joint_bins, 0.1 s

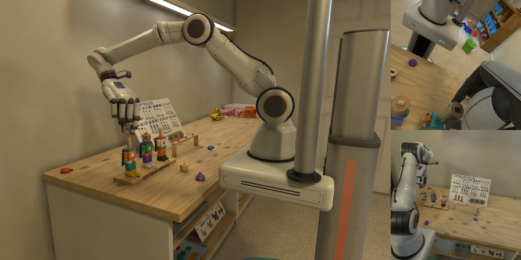R joints -13 40 68 -32 132 158, 574 158 211, 0 0 -100, -97 25 0, 16, tips 22 40 176, 22 91 178, 9 64 89, -14 60 80, -31 59 73. Torso joints 491. Base. Camera -113 870 415, 47 -86 -21, -88 -48 0

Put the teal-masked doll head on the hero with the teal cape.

129 128 131 132 123 130 1 128 128 128 128 128 128 128 128 128 128 128 128 128 128 128 128 128 128 128
